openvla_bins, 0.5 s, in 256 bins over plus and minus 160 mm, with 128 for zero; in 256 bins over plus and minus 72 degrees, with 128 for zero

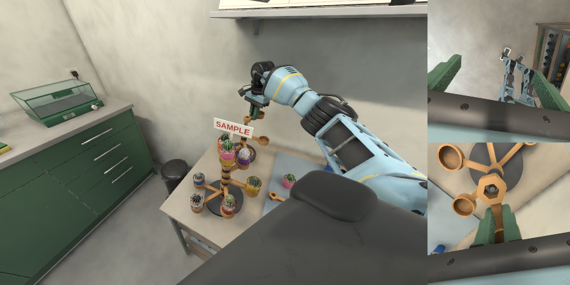R 196 -128 708, -1 77 64, -54 -55 64, 13. L -472 180 51, 0 76 64, 68 -47 56, 110. Base. Head -32 40. Camera 591, 0 -77 -64

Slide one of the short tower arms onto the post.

127 133 132 128 128 128 2 128 128 128 128 128 128 255 128 128 128 128 128
